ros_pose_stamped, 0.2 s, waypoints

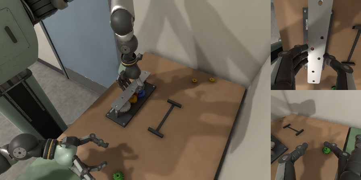R 547 -26 957, 75 54 -39, 58 -81 0, 44, tips 0 -32 145, 23 102 129, 0 30 147, -23 102 129. L 455 281 945, 0 1 -100, 100 -2 0, 40, tips 0 29 144, 23 -28 146, 0 -28 146, -23 -28 146. Base. Camera 783 -139 1527, -39 53 -75, 83 55 -5
right_pose: {position: {x: 0.5471, y: -0.0257, z: 0.9575}, orientation: {x: -0.793, y: -0.253, z: -0.528, w: 0.170}}
right_gripper: {position: 0.0439}
right_thumb: {thumb_x: 0.0000, thumb_y: -0.0317, thumb_z: 0.1449}
right_index: {index_x: 0.0230, index_y: 0.1022, index_z: 0.1291}
right_middle: {middle_x: 0.0000, middle_y: 0.0300, middle_z: 0.1467}
right_ring: {ring_x: -0.0230, ring_y: 0.1024, ring_z: 0.1293}
left_pose: {position: {x: 0.4548, y: 0.2807, z: 0.9453}, orientation: {x: -0.714, y: -0.700, z: -0.005, w: 0.005}}
left_gripper: {position: 0.0400}
left_thumb: {thumb_x: 0.0000, thumb_y: 0.0294, thumb_z: 0.1444}
left_index: {index_x: 0.0230, index_y: -0.0285, index_z: 0.1461}
left_middle: {middle_x: 0.0000, middle_y: -0.0283, middle_z: 0.1465}
left_ring: {ring_x: -0.0230, ring_y: -0.0281, ring_z: 0.1464}
base: {forward: 0.0000, left: 0.0000, turn_left: 0.000}

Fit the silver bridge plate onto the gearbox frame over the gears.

right_pose: {position: {x: 0.5469, y: -0.0257, z: 0.9573}, orientation: {x: -0.793, y: -0.253, z: -0.527, w: 0.170}}
right_gripper: {position: 0.0448}
right_thumb: {thumb_x: 0.0000, thumb_y: -0.0321, thumb_z: 0.1452}
right_middle: {middle_x: 0.0000, middle_y: 0.0303, middle_z: 0.1468}
right_ring: {ring_x: -0.0230, ring_y: 0.1023, ring_z: 0.1290}
left_pose: {position: {x: 0.4545, y: 0.2807, z: 0.9455}, orientation: {x: -0.714, y: -0.700, z: -0.005, w: 0.005}}
left_gripper: {position: 0.0255}
left_thumb: {thumb_x: 0.0000, thumb_y: 0.0037, thumb_z: 0.1346}
left_index: {index_x: 0.0230, index_y: -0.0136, index_z: 0.1422}
left_middle: {middle_x: 0.0000, middle_y: -0.0125, middle_z: 0.1425}
left_ring: {ring_x: -0.0230, ring_y: -0.0124, ring_z: 0.1424}
base: {forward: 0.0001, left: 0.0000, turn_left: 0.000}
